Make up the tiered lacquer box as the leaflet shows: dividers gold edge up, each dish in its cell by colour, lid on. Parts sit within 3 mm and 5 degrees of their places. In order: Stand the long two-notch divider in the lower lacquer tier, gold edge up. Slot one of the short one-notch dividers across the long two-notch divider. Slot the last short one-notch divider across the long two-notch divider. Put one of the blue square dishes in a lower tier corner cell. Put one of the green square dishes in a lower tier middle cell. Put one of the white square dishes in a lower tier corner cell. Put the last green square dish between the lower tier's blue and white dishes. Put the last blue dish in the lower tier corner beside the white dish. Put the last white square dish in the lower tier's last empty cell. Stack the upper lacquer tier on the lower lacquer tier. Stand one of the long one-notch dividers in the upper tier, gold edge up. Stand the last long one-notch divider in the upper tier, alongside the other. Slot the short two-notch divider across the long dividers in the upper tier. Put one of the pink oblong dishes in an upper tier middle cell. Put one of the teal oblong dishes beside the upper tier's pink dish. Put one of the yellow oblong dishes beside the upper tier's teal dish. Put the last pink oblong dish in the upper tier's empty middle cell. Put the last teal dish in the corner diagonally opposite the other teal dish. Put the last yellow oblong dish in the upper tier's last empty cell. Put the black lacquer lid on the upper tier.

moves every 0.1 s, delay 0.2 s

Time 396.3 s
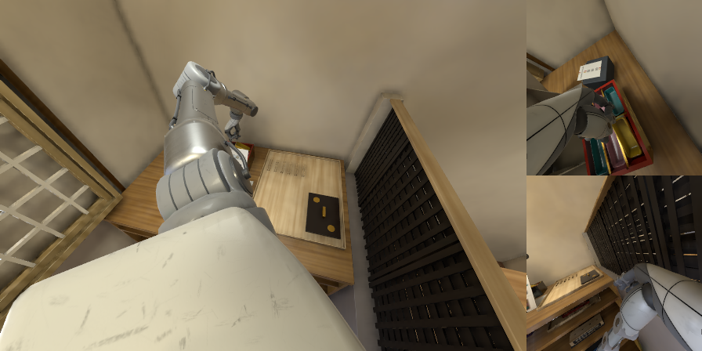C549 R536660201464552577586486550104t509490633i525612635m506613635r489613631e454607144 L466654455539592497592461493000t527417604i525385634m505462604r489457571e453552378 E564548

L500517499t500500499
L500516498t500500499
L500512498
L503506498
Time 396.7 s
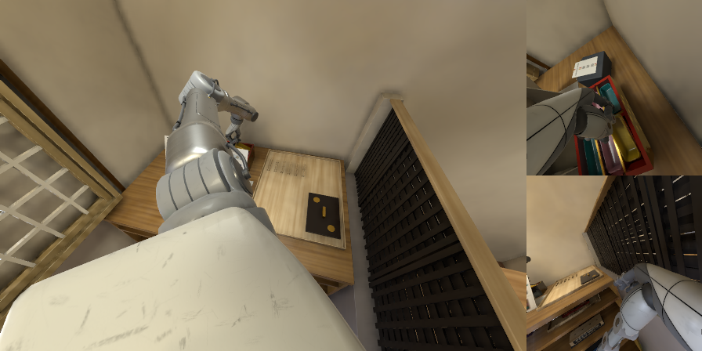C549 R536660201464552577586486550104t509490633i525612635m506613635r489613631e454607144 L466662455539592497592461493000t527417603i525385634m505462604r489457571e455559378 E564548

L505501498
L505500498
hold
L499499499t500500499
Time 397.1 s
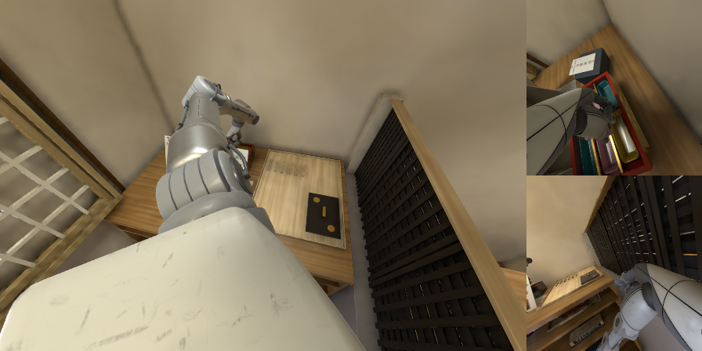C549 R536660201464552577586486550104t509490633i525612635m506613635r489613631e454607144 L468664455539592497592461493000t527417603i525385634m505463604r489457571e456561378 E564548

L498497499
L497489498
L495480497
L487479492
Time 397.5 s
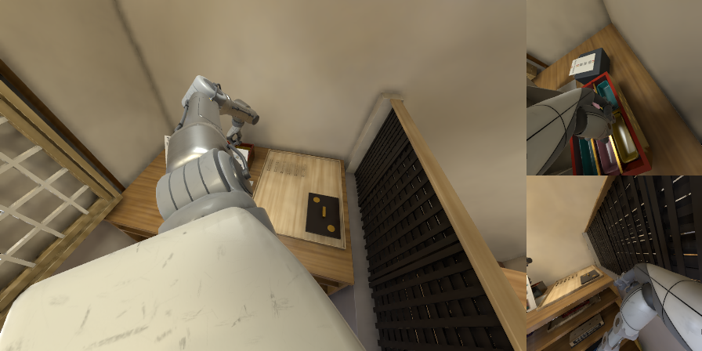C549 R536660201464552577586486550104t509490633i525612635m506613635r489613631e454607144 L467662454539592497592461493000t527417602i525385634m505463604r489457571e455559378 E564548

L477483487
L470490483
L468498483
L473507486
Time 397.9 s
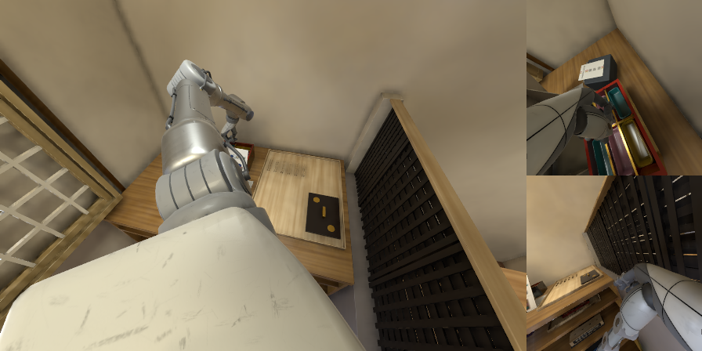C549 R536660201464552577586486550104t509490633i525612635m506613635r489613631e454607144 L458656450539592497592461493000t527417602i525385634m505463604r489457571e448549376 E564548

L481514489e500502500
L490516494e503510502
L498514498
L497509499
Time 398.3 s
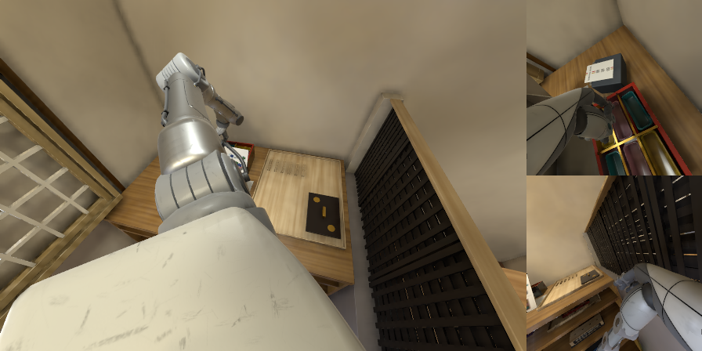C549 R536659201464552577586486550104t509490633i525612635m506613635r489613631e454607144 L449660446539592497592461492000t527417602i525385634m505463604r489457571e446547375 E564548

L495502500500500500500
L495499500
hold
L502499498
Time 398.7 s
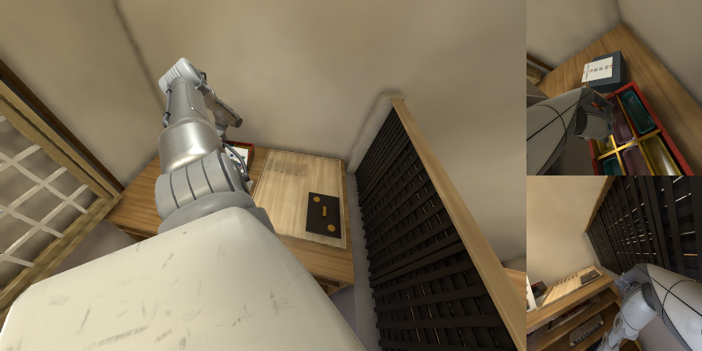C549 R536659201464552577586486550104t509490633i525612635m506613635r489613631e454607144 L447663446539592497592461493000t527417602i525386634m505463604r489457571e446550375 E564548

L506499498
L519499497
L530499497
L523499500
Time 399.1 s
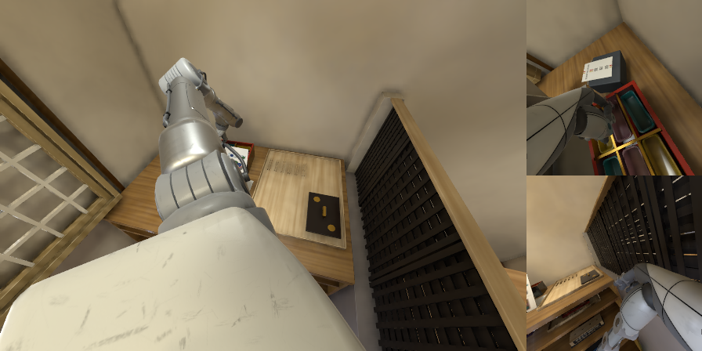C549 R536659201464552577586486550104t509490633i525612635m506613635r489613631e454607144 L451663446539592497592461493000t527417602i525385634m505463604r489457571e447549376 E564548

L509499504
hold
L500499501
L500499498
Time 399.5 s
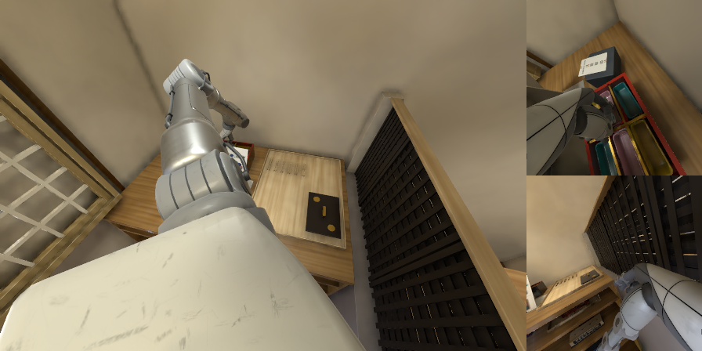C549 R536659201464552577586486550104t509490633i525612635m506613635r489613631e453607144 L456663447539592497592461493000t527417602i525385634m505463604r489457571e448551376 E564548

L500497497
L500489497
L501480498
L500474499
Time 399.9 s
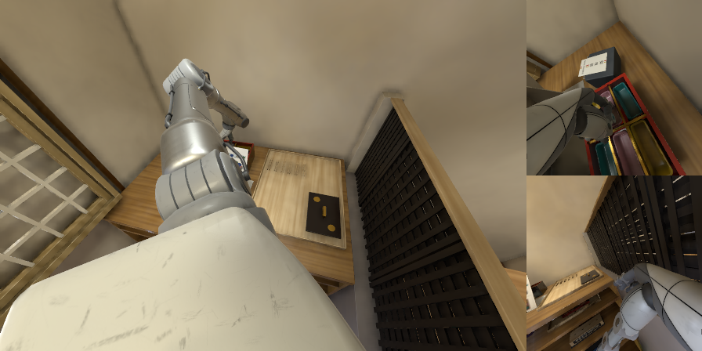C549 R536659201464552577586486550104t509490633i525612635m506613635r489613631e454607144 L457661446539592497592461493000t527417602i525385634m505463604r489457571e448549376 E564548

L500474498
L500483498
hold
hold
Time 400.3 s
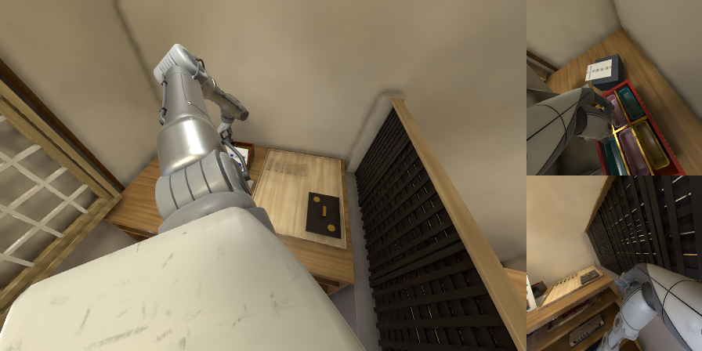C549 R536659201464552577586486550104t509490633i525612635m506613635r489613631e454607144 L457652446539592497592461493000t527417602i525385634m505463604r489457571e446541375 E564548

hold
hold
hold
L507498496
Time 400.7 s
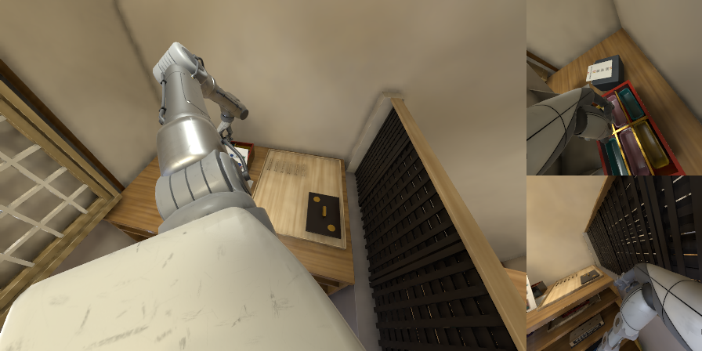C549 R536659201464552577586486550104t509490633i525612635m506613635r489613631e454607144 L457652446539592497592461493000t527417602i525385634m505463604r489457571e446541375 E564548

L513499493
L516499492
L516500493
L510506495
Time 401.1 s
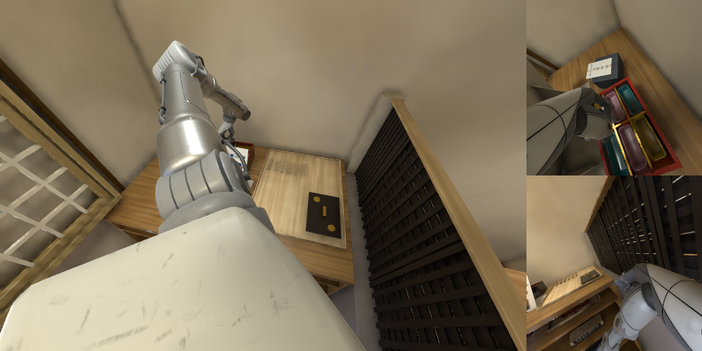C549 R536659201464552577586486550104t509490633i525612635m506613635r489613631e454607144 L460652445539592497592461493000t527417602i525385634m505463604r489457571e446541375 E564548

L503513497
L500517499
L500518499
L500516499
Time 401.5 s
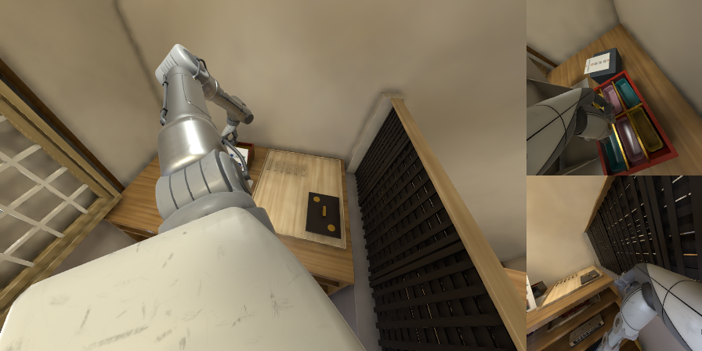C549 R536659201464552577586486550104t509490633i525612635m506613635r489613631e454607144 L464657443539592497592461493000t527417602i525385634m505463604r489457571e447544376 E564548

L501512498
L503506498
L505501498
L505499498
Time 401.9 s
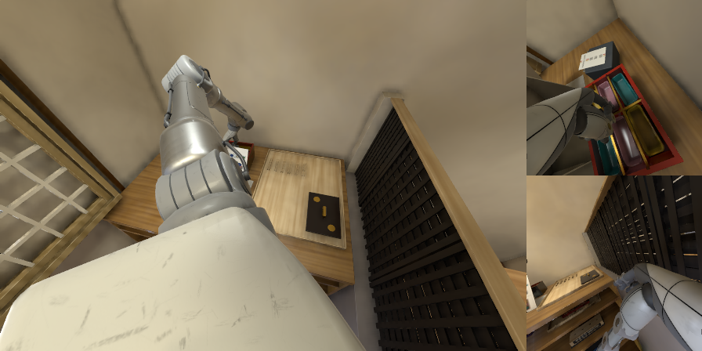C549 R536659201464552577586486550104t509490633i525612635m506613635r489613631e454607144 L464663443539592497592461493000t527417602i525385634m505463604r489457571e448549376 E564548

hold
L499499499
L495498500
L483498504
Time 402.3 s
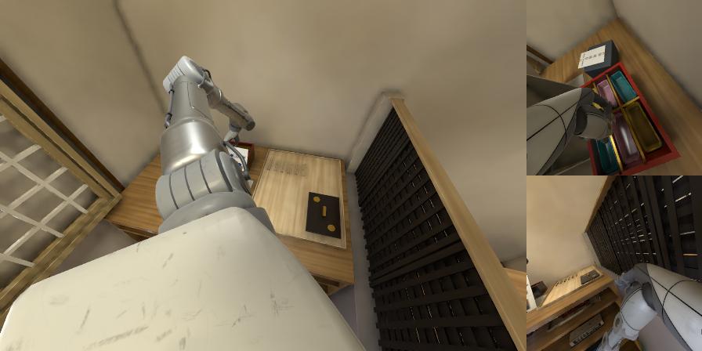C549 R536659201464552577586486550104t509490633i525612635m506613635r489613631e454607144 L465663443539592497592461493000t527417602i525385634m505463604r489457571e448549376 E564548

L472499508
L480499509
L494498507
hold
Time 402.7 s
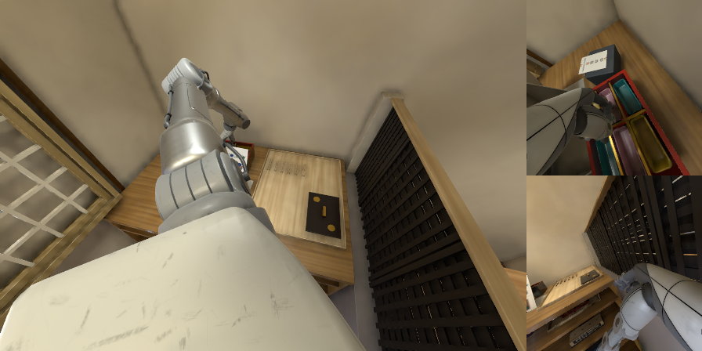C549 R536659201464552577586486550104t509490633i525612635m506613635r489613631e454607144 L457663446539592497592460493000t527417602i525385634m505463604r489457571e448551376 E564548

L502499500
L501499498
L500497497
L498488496
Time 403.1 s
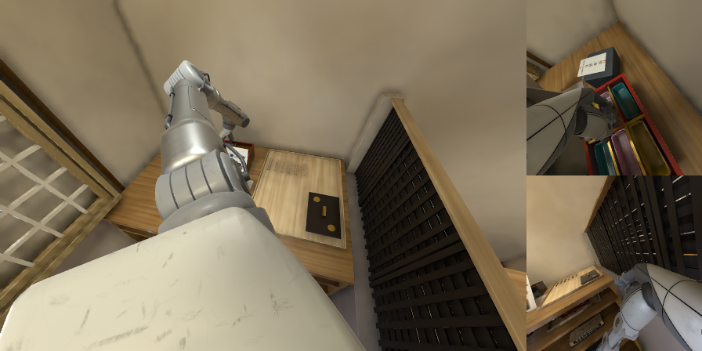C549 R536659201464552577586486550104t509490633i525612635m506613635r489613631e453607144 L457663447539592497592461493000t527417602i525385634m505463604r489457571e448551376 E564548

L496479494
L488479485
L481486475
L479498474
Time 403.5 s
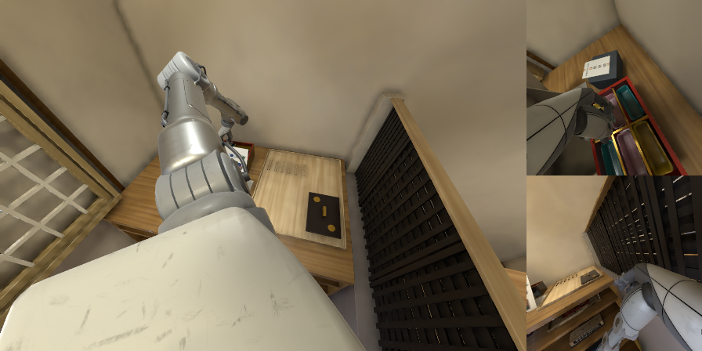C549 R536659201464552577586486550104t509490633i525612635m506613635r489613631e453607144 L454656444539592497592461492000t527417602i525385634m505463604r489457571e445543374 E564548

L482510478
L490518487
L497519496
L498511500
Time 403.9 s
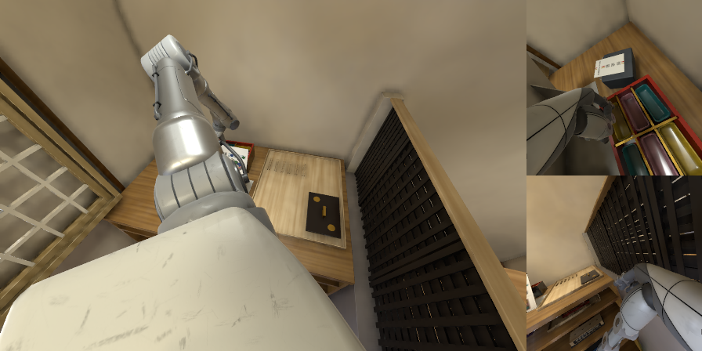C549 R536659201464552577586486550104t509490633i525612635m506613635r489613631e454607145 L447660436539592497592461493000t527417602i525385634m505463604r489457571e442539373 E564548

L495502501
hold
L498498499
L501498499
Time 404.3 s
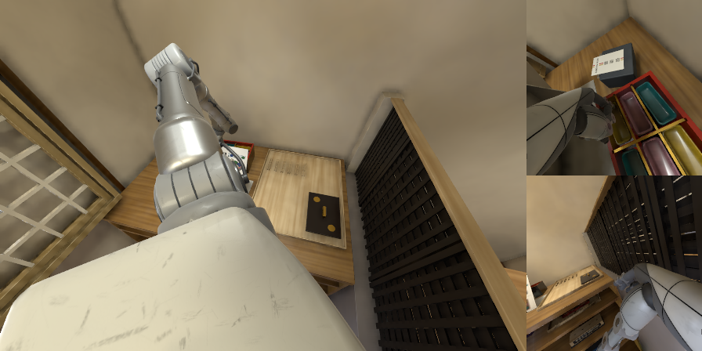C549 R536659201464552577586486550104t509490633i525612635m506613635r489613631e454607144 L445663436539592497592461493000t527417602i525385634m505463604r489457571e442541373 E564548

L503498499
L503490499
L501480499
L501474498
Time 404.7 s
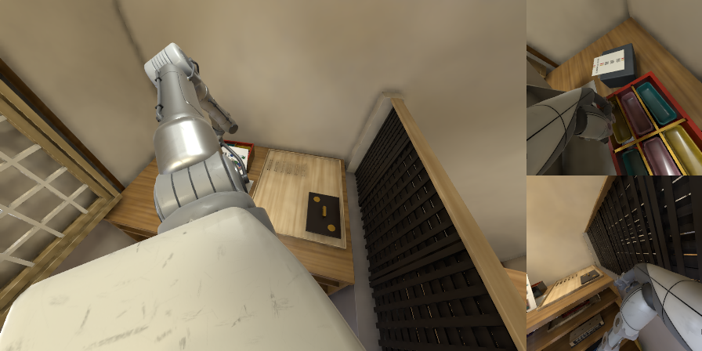C549 R536659201464552577586486550104t509490633i525612635m506613635r489613631e454607144 L446661436539592497592461493000t527417602i525386634m505463604r489457571e442540373 E564548

L501474498
L500484499
hold
hold
